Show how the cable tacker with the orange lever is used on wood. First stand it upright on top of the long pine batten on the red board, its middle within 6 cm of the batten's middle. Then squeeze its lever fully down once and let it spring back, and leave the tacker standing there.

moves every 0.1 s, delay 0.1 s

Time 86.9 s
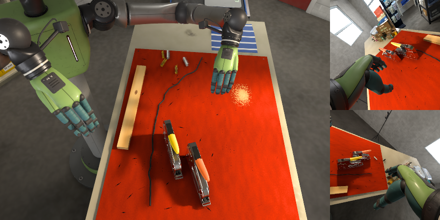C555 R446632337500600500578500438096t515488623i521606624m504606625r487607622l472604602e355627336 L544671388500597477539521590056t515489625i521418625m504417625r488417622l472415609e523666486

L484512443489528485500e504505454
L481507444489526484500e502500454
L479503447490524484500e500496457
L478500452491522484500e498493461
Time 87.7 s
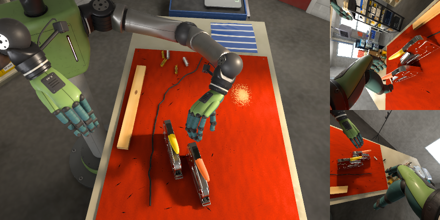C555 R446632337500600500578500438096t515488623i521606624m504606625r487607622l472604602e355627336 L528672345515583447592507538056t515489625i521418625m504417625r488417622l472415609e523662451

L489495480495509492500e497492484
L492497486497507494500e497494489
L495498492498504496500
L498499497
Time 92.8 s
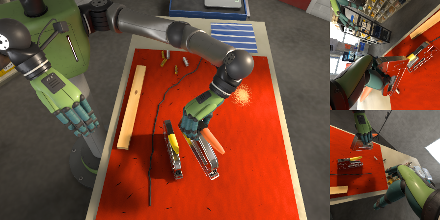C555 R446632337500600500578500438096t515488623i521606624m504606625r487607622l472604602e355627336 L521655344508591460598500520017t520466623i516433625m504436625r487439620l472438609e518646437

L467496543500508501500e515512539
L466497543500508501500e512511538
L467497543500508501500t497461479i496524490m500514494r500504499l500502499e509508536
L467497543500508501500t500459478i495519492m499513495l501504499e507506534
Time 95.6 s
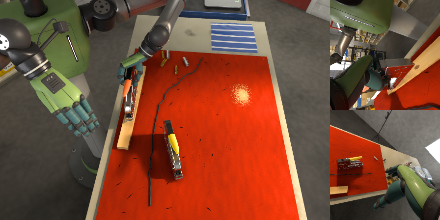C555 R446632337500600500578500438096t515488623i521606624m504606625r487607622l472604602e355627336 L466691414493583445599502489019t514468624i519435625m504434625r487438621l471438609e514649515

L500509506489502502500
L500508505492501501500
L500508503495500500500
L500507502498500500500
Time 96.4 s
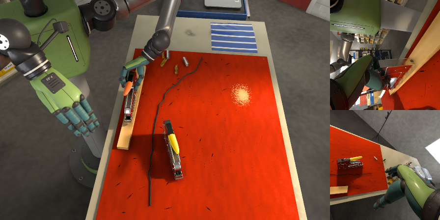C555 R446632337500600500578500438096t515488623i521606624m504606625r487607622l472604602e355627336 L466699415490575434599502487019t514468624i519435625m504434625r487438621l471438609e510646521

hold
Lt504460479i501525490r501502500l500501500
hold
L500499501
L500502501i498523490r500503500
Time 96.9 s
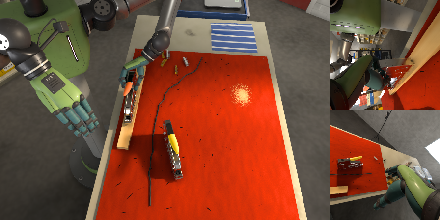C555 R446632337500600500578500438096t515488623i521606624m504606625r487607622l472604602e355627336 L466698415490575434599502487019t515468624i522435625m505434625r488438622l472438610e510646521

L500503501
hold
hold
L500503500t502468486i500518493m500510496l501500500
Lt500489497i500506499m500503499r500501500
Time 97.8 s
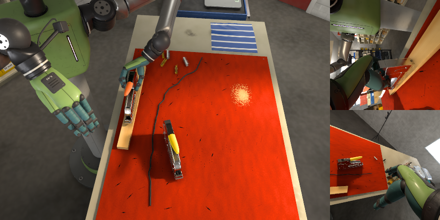C555 R446632337500600500578500438096t515488623i521606624m504606625r487607622l472604602e355627336 L466699415490575434599502488024t514472624i521433625m504433625r487437622l471436610e510646521

L500500500t500506499i500494500m500494500r500493500l500493500
L500499499501500500500t500513499i500489500m500489500r501488500l500486500
L500497498503500500500t501516500i500487500m500487500r501485500l500487500
L499495496506500499500t501510500i500492500m500492500l501489499
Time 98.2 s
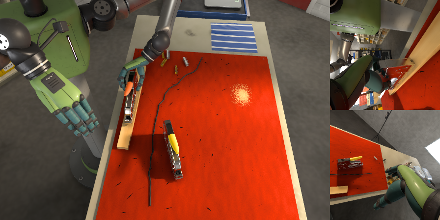C555 R446632337500600500578500438096t515488623i521606624m504606625r487607622l472604602e355627336 L465698415490576436599502487046t515483624i521423625m504422625r487425622l472423610e511646520

L499493493510500498500t500504501i500497500m500498500
L499491490514500498500
L499492488516500498500l500499500
L498493488516500498500
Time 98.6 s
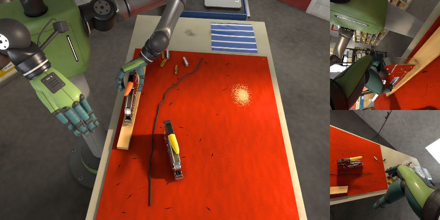C555 R446632337500600500578500438096t515488623i521606624m504606625r487607622l472604602e355627336 L465695412492587451599502487053t515487625i521420625m504420625r488419622l473417609e517653508

L497494488517500498500
L498496488517500497500
L498497487517500497500
L498499488517500498500
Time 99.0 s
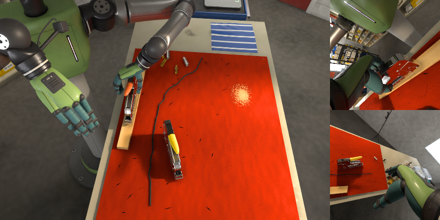C555 R446632337500600500578500438096t515488623i521606624m504606625r487607622l472604602e355627336 L465694408496597475599501487052t515487625i521420625m504420625r488419622l472417609e524661487

L497500489516500498500
L497501488516500497500e503504458
L497501487517500497500
L498501488517500498500
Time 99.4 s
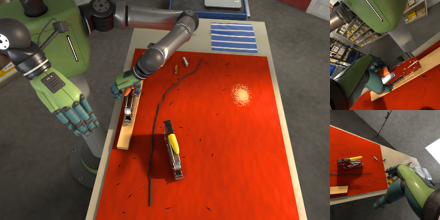C555 R446632337500600500578500438096t515488623i521606624m504606625r487607622l472604602e355627336 L464694403500600500599500487052t515487625i521420625m504420625r488419622l472417609e525663469

L498501489516501498500
L498501490514501498500
L498501492511500498500
L499501495508500498500
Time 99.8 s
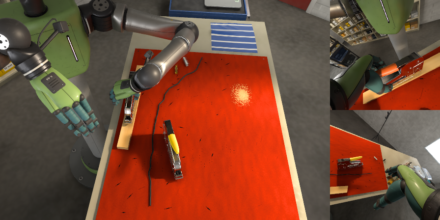C555 R446632337500600500578500438096t515488623i521606624m504606625r487607622l472604602e355627336 L463695400503598521599500487052t515487625i521420625m504420625r488419622l472417609e523665455

L500501498504500499500
L500500499
L500500500
hold
L500501499
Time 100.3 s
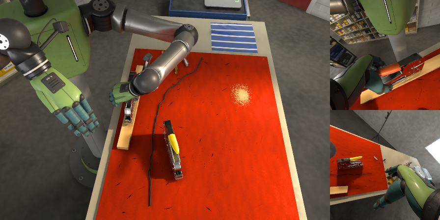C555 R446632337500600500578500438096t515488623i521606624m504606625r487607622l472604602e355627336 L463695399504597524599500487052t515487625i521420625m504420625r488419622l472417609e523665453

L501506498500498501500
L502512496500497501500
L502515497501497500500
L500517499502499499500
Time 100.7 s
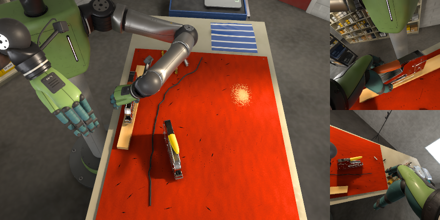C555 R446632337500600500578500438096t515488623i521606624m504606625r487607622l472604602e355627336 L464699398502597525600500490052t515487625i521420625m504420625r488419622l472417609e523667453

L500518500504500499500
L500521501507500499500
L501524502508500499500e497507494
L501528503509500499500e497508494
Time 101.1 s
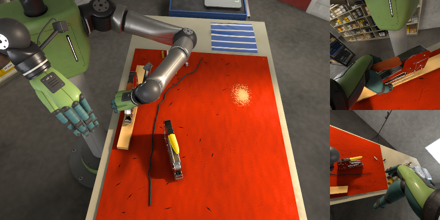C555 R446631337500600500578500438096t515488623i521606624m504606625r487607622l472604602e355627336 L463705399503595532600500490052t515487625i521420625m504420625r488419622l472417609e522669451

L501530504510500499500e496510494
L502532505510500499500
L502532506510500499500
L502531506510500498500
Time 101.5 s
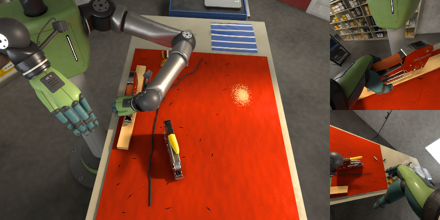C555 R445631337500600500578500438096t515488623i521606624m504606625r487607622l472604602e355627336 L463711400503592540599501490052t515487625i521420625m504420625r488419622l472417609e521672449

L503527505
L503524505
hold
hold
L503524505508500500500t501499499
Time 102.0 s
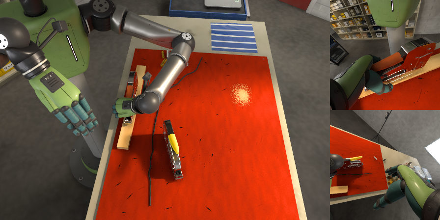C555 R445631337500600500578500438096t515488623i521606624m504606625r487607622l472604602e355627336 L463712400504591540599500490052t515487625i521420625m504420625r488419622l472417609e520672449

L503525505
L504525506509499500500
L504525506509499499500
hold
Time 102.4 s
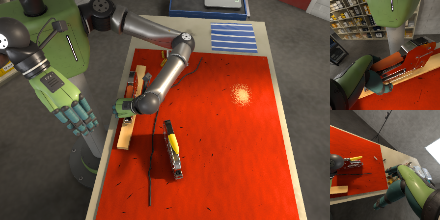C555 R445631337500600500578500438096t515488623i521606624m504606625r487607622l472604602e355627336 L463713400504591541599500490051t515486624i521420625m504420625r488419622l472417609e520673449

L504523505t500500501
L504518503505499500500
L503511502503499501500t499500501
L503505501501500501500
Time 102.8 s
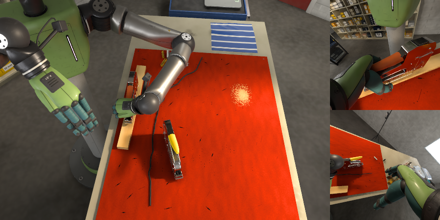C555 R445631337500600500578500438096t515488623i521606624m504606625r487607622l472604602e355627336 L463712399504592539599500490052t515487625i521420625m504420625r488419622l472417609e521672449

L503499501499500501500
L503491500497499501500
L503484500495499501500
L503480500495500502500e504489508
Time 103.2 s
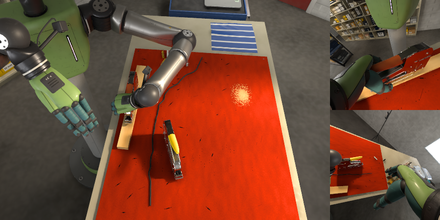C555 R446631337500600500578500438096t515488623i521606624m504606625r487607622l472604602e355627336 L463704398504595530599499490052t515487625i521420625m504420625r488419622l472417609e522669452

L502476500496500502500
L501468499498499501500
L500459500
L500455500
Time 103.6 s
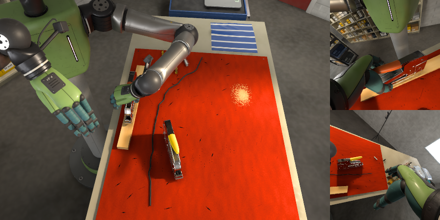C555 R446632337500600500578500438096t515488623i521606624m504606625r487607622l472604602e355627336 L464692398502597523600500490052t515486625i521420625m504420625r488419622l472417609e523663453

L500451500
L500450500e499477490
L500452500e498476490
L500456500
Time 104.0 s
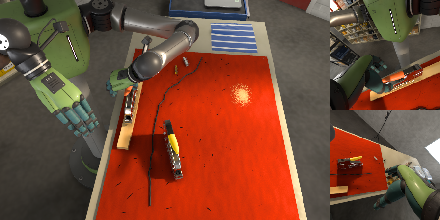C555 R446632337500600500578500438096t515488623i521606624m504606625r487607622l472604602e355627336 L464671398502597524600500491052t515486625i521420625m504420625r488419622l472417609e522654448

L500465500
L500478500
L500489500
hold
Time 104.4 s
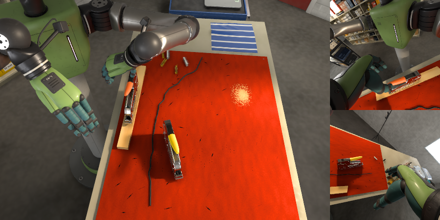C555 R446632337500600500578500438096t515488623i521606624m504606625r487607622l472604602e355627336 L464658398502597524600500490052t515486625i521420625m504420625r488419622l472417609e522649446

hold
hold
hold
hold
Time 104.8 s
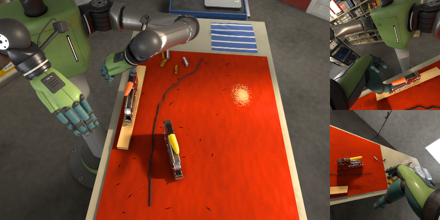C555 R446632337500600500578500438096t515488623i521606624m504606625r487607622l472604602e355627336 L464658398502597524600500491052t515486625i521420625m504420625r488419622l472417609e522649446

hold
hold
hold
hold
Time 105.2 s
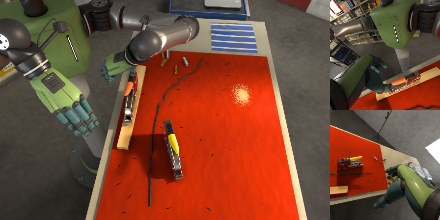C555 R446632337500600500578500438096t515488623i521606624m504606625r487607622l472604602e355627336 L464658398502597524600500491052t515486625i521420625m504420625r488419622l472417609e522649446

hold
hold
hold
hold
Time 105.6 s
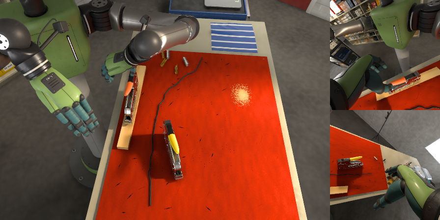C555 R446632337500600500578500438096t515488623i521606624m504606625r487607622l472604602e355627336 L464658398502597524600500491052t515486625i521420625m504420625r488419622l472417609e522649446

done
